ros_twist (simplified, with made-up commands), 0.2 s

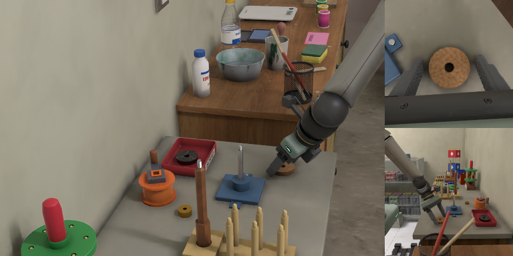R 456 -74 777, 47 -27 -84, -50 -87 0, 73. Camera 293 1104 1518, 27 -84 -47, -96 -28 -5

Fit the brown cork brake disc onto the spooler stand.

twist: {linear: {x: 0.000, y: 0.000, z: 0.000}, angular: {x: 0.00, y: 0.00, z: 0.00}}
gripper: {position: 0.073}
